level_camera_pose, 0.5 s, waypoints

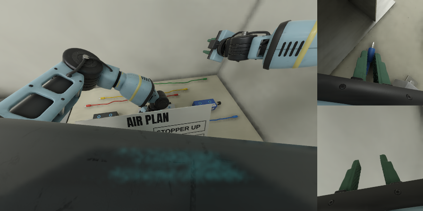R 250 271 550, -14 42 90, -26 86 -44, 39. L -97 556 223, -51 77 -39, -60 1 80, 13. Base. Head 6 55. Camera 573, 0 82 57, 100 0 0
R562568387486542590474586456039 L476639306449577461440501580013 B500500500 E500500

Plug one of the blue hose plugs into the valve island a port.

R565568384497542591471587459039 L477634307455578456443513581000
